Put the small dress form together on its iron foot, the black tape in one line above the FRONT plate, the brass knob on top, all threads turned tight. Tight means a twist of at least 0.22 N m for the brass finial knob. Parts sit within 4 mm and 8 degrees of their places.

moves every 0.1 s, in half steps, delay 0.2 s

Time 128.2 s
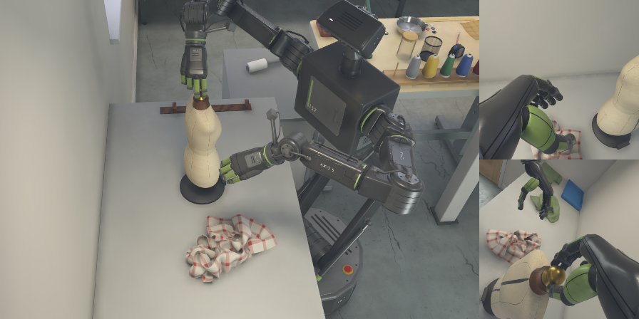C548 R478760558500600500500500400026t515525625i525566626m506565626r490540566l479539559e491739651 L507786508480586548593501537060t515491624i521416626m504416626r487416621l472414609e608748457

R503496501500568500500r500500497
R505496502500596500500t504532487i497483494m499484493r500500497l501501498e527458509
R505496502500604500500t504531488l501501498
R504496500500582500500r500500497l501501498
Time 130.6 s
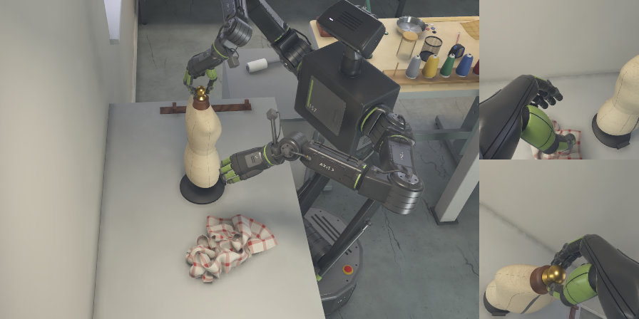C548 R478760558500600500400500492022t515527624i525565625m506564625r490542556l478542551e503716638 L507786508480586548593501537060t515491624i521416626m504416626r487416621l472414609e608748457

R503498501500574500500
R504498500502586499500
R504498500502580499500e519478425
R503498501500550500500
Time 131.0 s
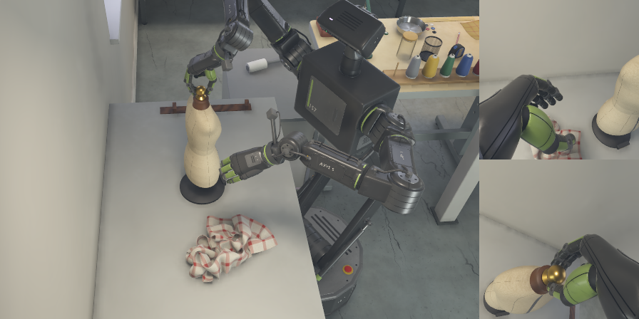C548 R478760559500600500402500519022t515527624i525565625m506564625r490542556l478542551e505712631 L507786509480586548593501537060t515491624i521416626m504416626r487416621l472414609e608747457

R501498502500518500500
hold
hold
hold
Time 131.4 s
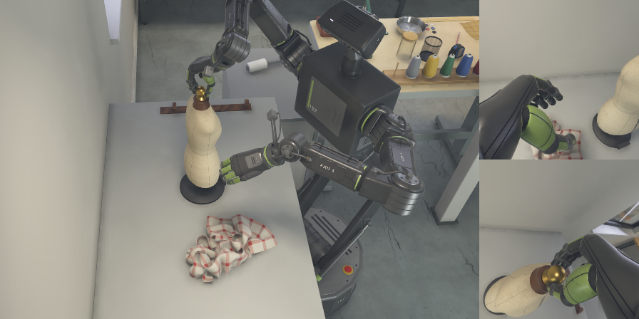C548 R478760558500600500417499555022t515527624i525565625m506564625r490542556l478542551e508709621 L507787508480585548593501537060t515491624i521416626m504416626r487416621l472414609e608748457

hold
R503498501500494500500t502517495i498492498m500492497
R501498504500490500500t499500500i500499500m500499500
R501498504498490501500t500498500i500502500m500502500
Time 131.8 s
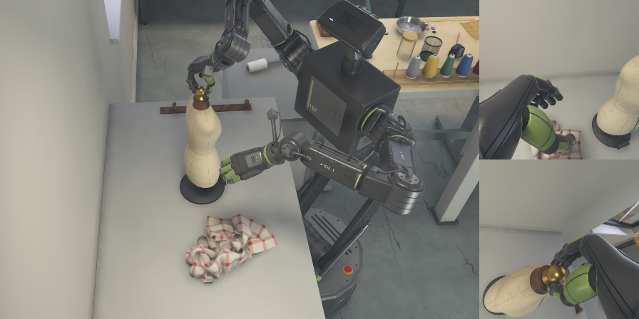C548 R478760558500600501416500555022t515527624i525565625m506564625r490542556l478542551e508709621 L507786508480585548593501537060t515491624i521416626m504416626r487416621l472414609e608748457

Rt499496500i500504500m500504500
R501500502500500500500t500493500i500509500m500510500r500499502l500499501
R503500501500500500500i499509500m500510500r501497503l501498505
R503500501500470500500t500496500i499504500m500506500r500498506l500498503
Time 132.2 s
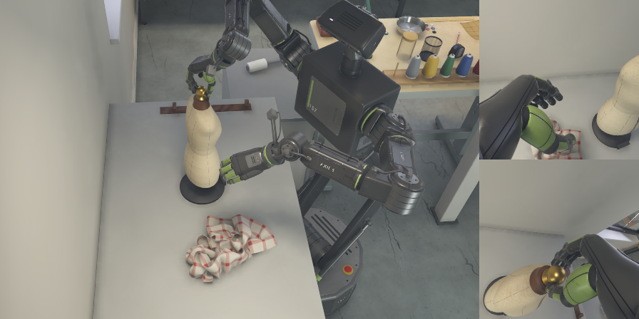C548 R478760559499600500413500550028t515524624i525567625m506566626r490542556l478542551e508709623 L507786508480585548593501537060t515491624i521416626m504416626r487416621l472414609e608748457

R501498502500432500500t500499500m500501500r500499504l501498505e485518559
R500498504500412500500t500501500r500500503l500499504
R502496506498408501500r500500502l501499504
R501496504498404501500r500500502e470552581
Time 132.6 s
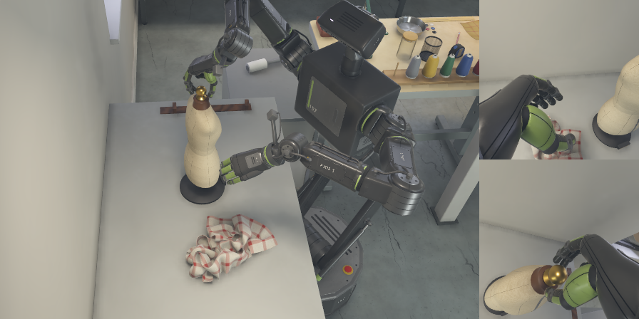C548 R478761558500600501404500527041t515519624i524574625m506575626r490540561l478540555e506711629 L507787508480585548593501537060t515491624i521416626m504416626r487416621l472414609e608748457

R501498502500404500500r500500502
R500498500500406500500r500500502l500500501
R500498500498406501500r500500502e475564548
R502496499498404501500
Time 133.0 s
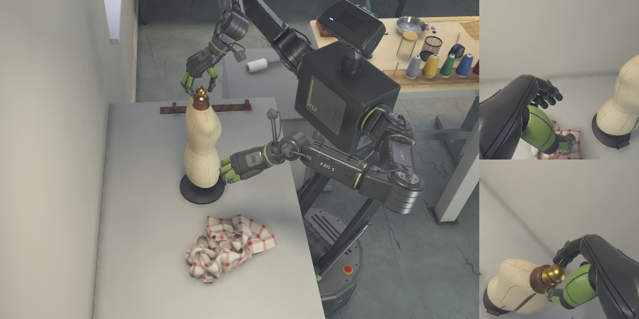C548 R478761558500600501410500456040t515519625i524574625m506574626r490540564l479539559e500722646 L507786509480586548593501537060t515491624i521416626m504416626r487416621l472414609e608747457

R503496501498406501500
R503498501500404500500e476540498
R502498499500412500500
R502498499498446501500
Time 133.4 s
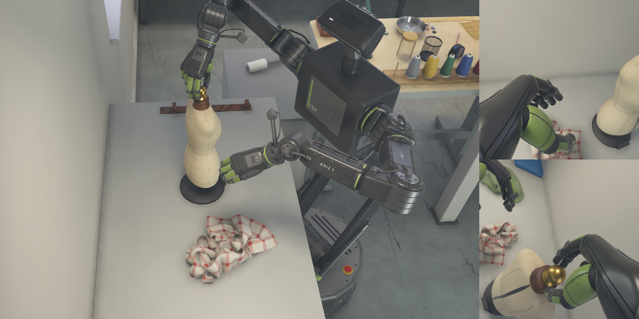C548 R478761558500600500461500408040t515520625i524574625m506574626r490540566l478539560e494735653 L507786508480586548593501537060t515491624i521416626m504416626r487416621l472414609e608747457

R503498501498480501500
hold
hold
hold
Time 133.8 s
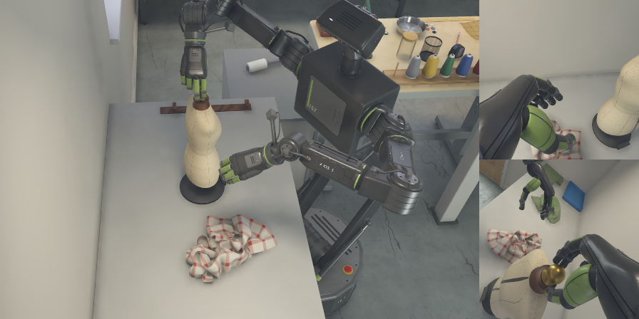C548 R478761558500600500503500400040t515520625i524574625m506574626r490540566l478539560e491739651 L507787508480586548593501537060t515491624i521416626m504416626r487416621l472414609e608747457

hold
R501498497500502500500t500512500i500488500m500487500
R502498499500504500500
R504498500500506500500t500509500i500491500m500492500
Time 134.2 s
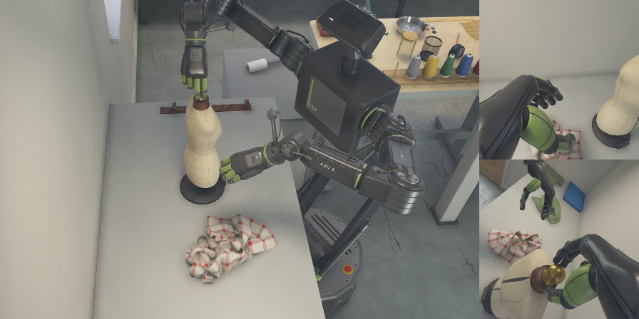C548 R478760558500600500503500400040t515520625i524574625m506574626r490540566l478539560e491739651 L507786508480586548593501537060t515491624i521416626m504416626r487416621l472414609e608747457

R504498500500506500500t501508497i499497498m500499498l501500499
R503498501500504500500t502521493i498492497m499494496r500501498l501500497
R503498501500510500500t504531487i498486494m499488493r500500497
R503496501500538500500i498485495m499487494
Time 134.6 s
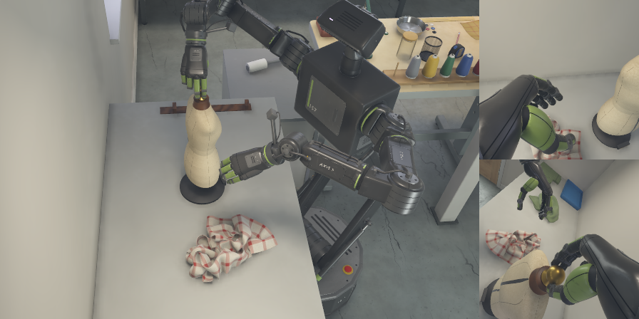C548 R478761558500600500499500400026t514526625i524566626m507565626r490540566l479539559e491739651 L507786508480586548593501537060t515491624i521416626m504416626r487416621l472414609e608747457

R503496501502570499500t505530488i498482494m500485493r500500497l501500497e521470511
R504496500500584500500i497483495m500485494r500500497
R504496500500580500500
R503496501500550500500t508530488r500500497l500500498
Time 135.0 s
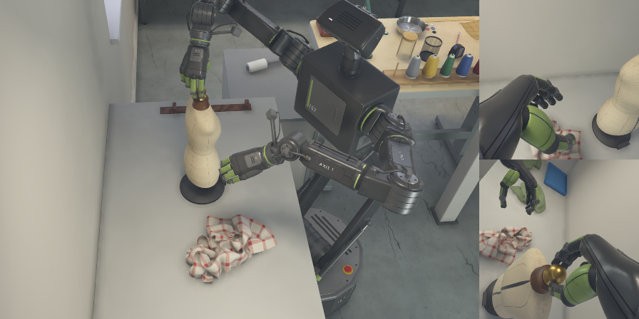C548 R478761558501600500471500404022t513529623i524567625m506566625r490540563l479539556e494736653 L507786508480586548593501537060t515491624i521416626m504416626r487416621l472414609e608747457

R502496499500518500500
hold
Rt510531488r500501498l500501499
hold
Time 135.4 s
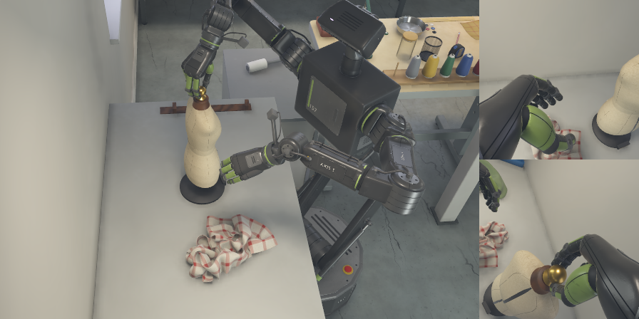C548 R478761558500600500438500422022t511529624i524566625m507566625r490540559l479539553e496731652 L507786508480585548593501537060t515491624i521416626m504416626r487416621l472414609e608747457

hold
R503494501t511531488r499501499l500501499
hold
hold
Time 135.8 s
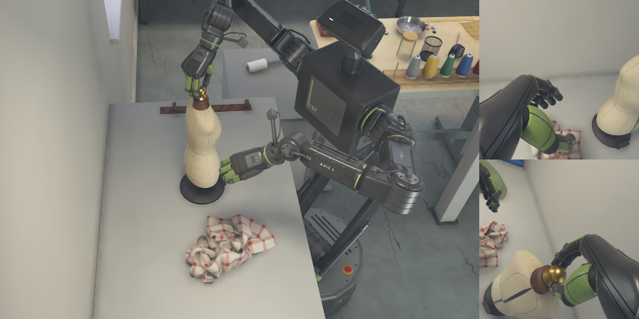C548 R478761558500600500438500422022t511529624i524566625m507566625r490541557l479540552e496731652 L507786508480586548593501537060t515491624i521416626m504416626r487416621l472414609e608747457

R504494500500530500500t511531488r500501499l500501499e512474487
R504494500500558500500
R504496500501570502500
R504496500503566501500
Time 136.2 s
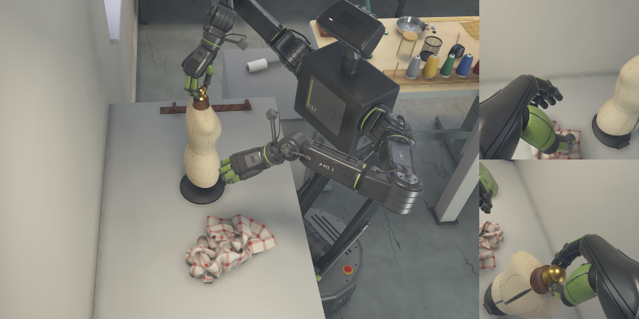C548 R478761558501600500427500432023t513528624i524566625m507565625r490542556l478541551e497729651 L507786508480586548593501537060t515491624i521416626m504416626r487416621l472414609e608748457

R504494499500540500500i497482494m499488495r500501500
R504494499500514500500
Rt513530488
hold
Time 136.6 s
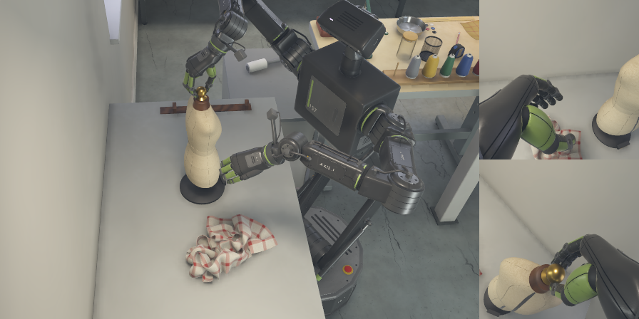C548 R478761558500600500407500462021t512530624i525566626m506563624r490542556l478542551e500721645 L507786508480586548593501537060t515491624i521416626m504416626r487416621l472414609e608748457

hold
hold
R504494499
R504492499
Rt514530487i496481493
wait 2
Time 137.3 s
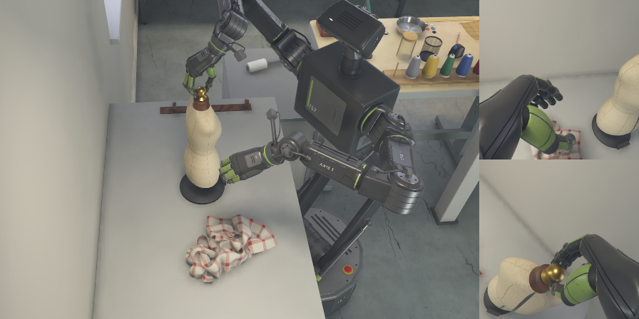C548 R478761558500600500407500462021t512530624i525566626m506563625r490543556l478542551e500721645 L507786508480586548593501537060t515491624i521416626m504416626r487416621l472414609e608748457

hold
R504492499500496500500t508516495i498490497m499494498
R504492499500492500500t499500500i500499500m500499500
Rt500498500i500502500m500502500
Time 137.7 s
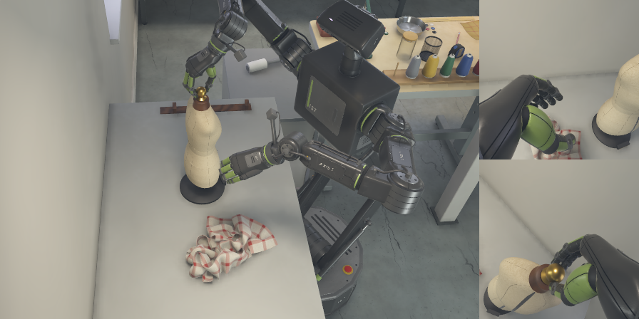C548 R478761558500600500408500461021t513530624i525567626m506563625r490543556l478542551e500721645 L507786508480586548593501537060t515491624i521416626m504416626r487416621l472414609e608748457

Rt500496500i500504500m501504500
R504496500501500502500t501490500i500510500m500511500r500499502l500499501
Rt503489500i499510499m500512500r500499504l501497503
Rt502492500i499505499m500509500l501498505
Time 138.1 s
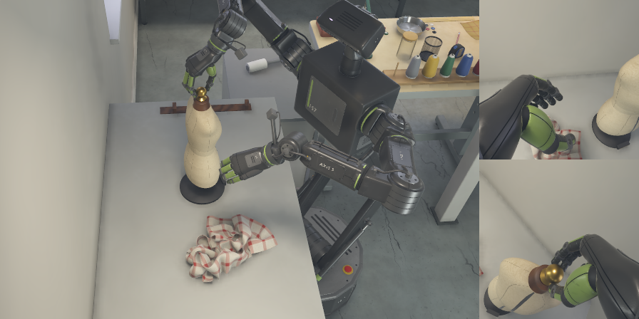C548 R478760558500600500409500459028t512525624i525570626m506567625r490543556l478542551e500722645 L507786508480586548593501537060t515491624i521416626m504416626r487416621l472414609e608748457

Rt502498500i499500500m500503500r500499507
Rr500499505l500500502
R501500502m500499500r500499505l500500503
R501504504e503498501
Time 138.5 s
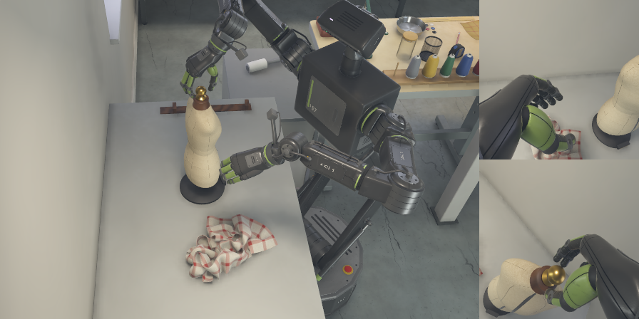C548 R478760558500600500409500458045t515517624i524577626m506577625r490541564l479539556e500722645 L507786508480585548593501537060t515491624i521416626m504416626r487416621l472414609e608748457

Rl500500503
hold
hold
R503476503494500507500t500497500i500503499m500503500
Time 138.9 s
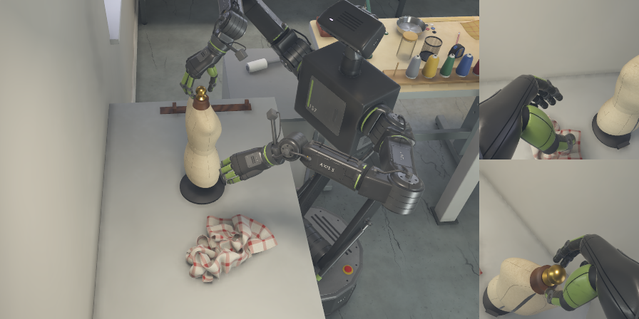C548 R478761558500600500409500458044t515517624i524576626m506576625r490540566l478539559e500722646 L507786508480585548593501537060t515491624i521416626m504416626r487416621l472414609e608748457

R505454507488500513500
R509444520484500521500i500503500m500503500e505512532
R516446537479500525500e496532546
R524466566479500525500e495556568
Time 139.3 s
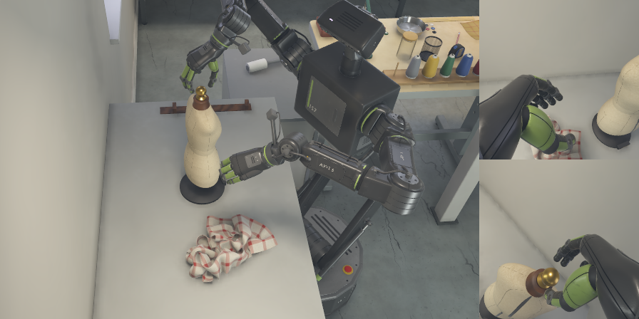C548 R478754559493600494409491459049t515515624i524579625m506579625r490540566l478539559e502721648 L507786508480585548593501537060t515491624i521416626m504416626r487416621l472414609e608748457

R529488590480500527500e499578585
R531498602479500525500e505596588
R530500600481500524500e513600581
R527502584486500520500e515592563
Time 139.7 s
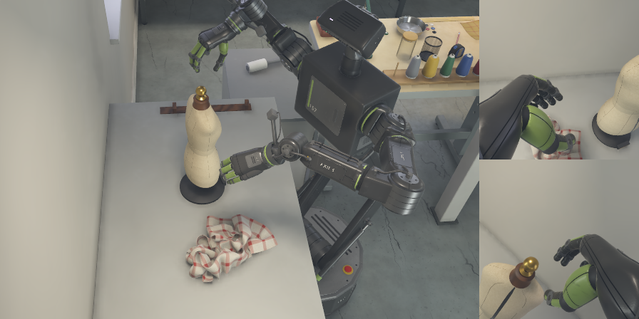C548 R483748573473594478414467462050t515515624i524580625m506579625r490540566l478539559e501733663 L507786508480585548593501537060t515491624i521416626m504416626r487416621l472414609e608748457

R523502562490500514500
R514500531
R507500508501500502500
hold
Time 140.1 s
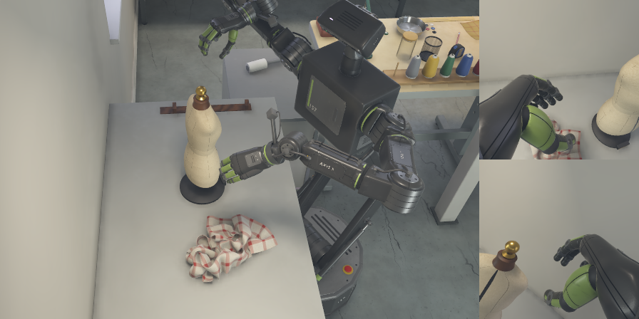C548 R487748590461587468419451467050t515515624i524580625m506579625r490540566l478539559e505753677 L507786509480586548593501537060t515491624i521416626m504416626r487416621l472414609e608748457

R504498499
hold
hold
R504496500
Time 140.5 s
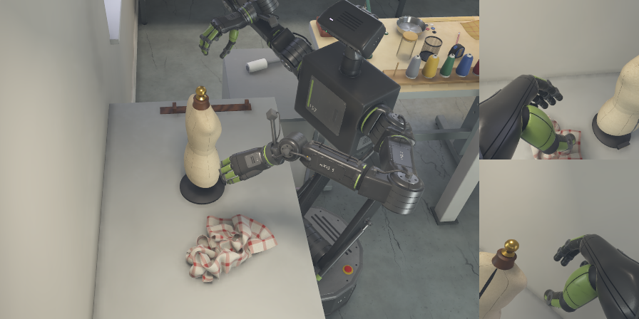C548 R487748590461587469419452466050t515515624i524580625m506579625r490540566l478539559e505754678 L507786508480585548593501537060t515491624i521416626m504416626r487416621l472414609e608748457

R506494500
hold
hold
hold
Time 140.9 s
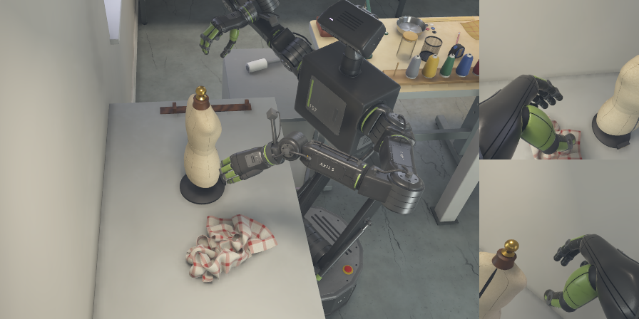C548 R488748590461587469419452466050t515515624i524580625m506579625r490540566l478539559e505754678 L507786508480586548593501537060t515491624i521416626m504416626r487416621l472414609e608748457

hold
hold
hold
hold
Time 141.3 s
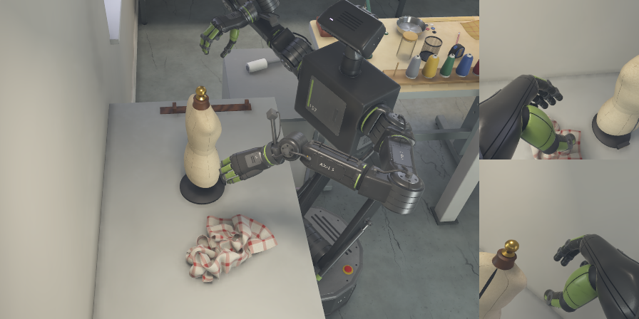C548 R488748590461587469419452466050t515515624i524580625m506579625r490540566l478539559e505753678 L507786508480586548593501537060t515491624i521416626m504416626r487416621l472414609e608748457

hold
hold
hold
hold
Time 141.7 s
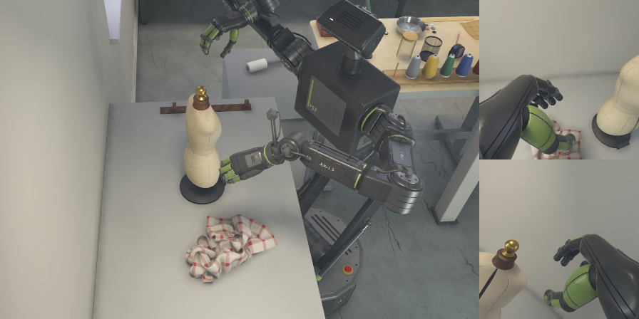C548 R488748590461587469419452466050t515515624i524580625m506579625r490540566l478539559e505753678 L507786508480586548593501537060t515491624i521416626m504416626r487416621l472414609e608748457

done
